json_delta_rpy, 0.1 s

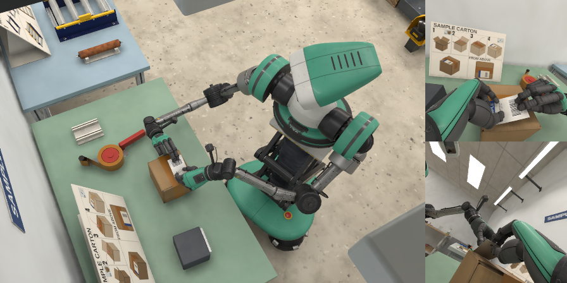R 511 -288 156, 29 90 -31, 14 28 95, 0, tips 15 45 123, 24 56 125, 6 56 125, -10 43 56, -22 42 51. L 534 -232 150, -9 -70 -70, -99 13 -1, 9, tips 15 -29 125, 15 -64 125, 6 -43 74, -10 -40 66, -21 -39 60. Base. Camera 1021 292 1577, -41 -32 -86, -67 74 5

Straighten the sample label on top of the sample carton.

{"left": {"position": {"x": -0.1, "y": -0.5, "z": -3.0}}}
